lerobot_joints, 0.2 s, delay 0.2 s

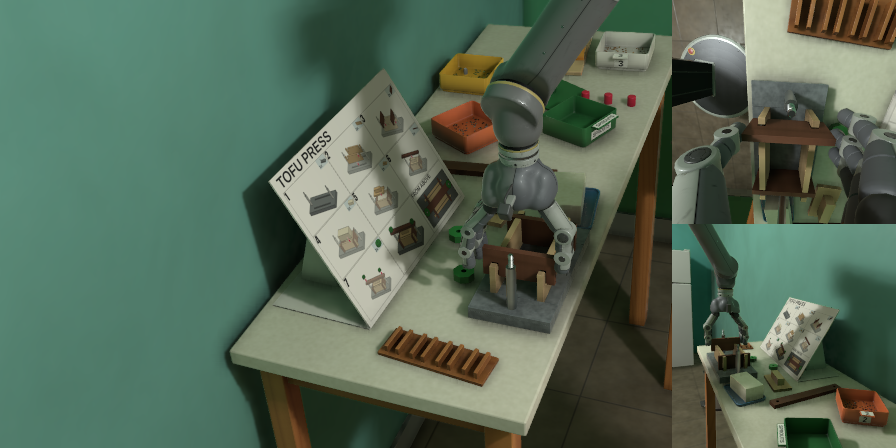R joints -8 25 0 123 -9 38 -10, 488 63 101, -2 1 -100, 99 13 -2, 114, tips 0 -63 180, 30 79 178, 0 73 179, -30 78 178. Torso joints 852. Base. Camera -20 1197 1015, 51 -66 -55, -83 -54 -12
{"j1.pos": -7.8, "j2.pos": 24.9, "j3.pos": 0.2, "j4.pos": 123.4, "j5.pos": -8.7, "j6.pos": 38.2, "j7.pos": -10.2, "grip.pos": 75, "thumb_x.pos": 0.0, "thumb_y.pos": -63.4, "thumb_z.pos": 180.4, "index_x.pos": 30.3, "index_y.pos": 79.2, "index_z.pos": 178.1, "middle_x.pos": 0.0, "middle_y.pos": 73.4, "middle_z.pos": 179.0, "ring_x.pos": -30.3, "ring_y.pos": 78.5, "ring_z.pos": 178.1, "t1.pos": 851.5, "forward.pos": 0.0, "left.pos": 0.0, "turn_left.pos": 0.0}

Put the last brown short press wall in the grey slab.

{"j1.pos": -7.8, "j2.pos": 26.1, "j3.pos": 0.2, "j4.pos": 123.5, "j5.pos": -8.3, "j6.pos": 36.6, "j7.pos": -9.8, "grip.pos": 65, "thumb_x.pos": 0.0, "thumb_y.pos": -53.7, "thumb_z.pos": 181.1, "index_x.pos": 30.3, "index_y.pos": 78.7, "index_z.pos": 177.7, "middle_x.pos": 0.0, "middle_y.pos": 60.0, "middle_z.pos": 180.8, "ring_x.pos": -30.3, "ring_y.pos": 78.8, "ring_z.pos": 177.8, "t1.pos": 851.5, "forward.pos": 0.1, "left.pos": 0.0, "turn_left.pos": 0.0}
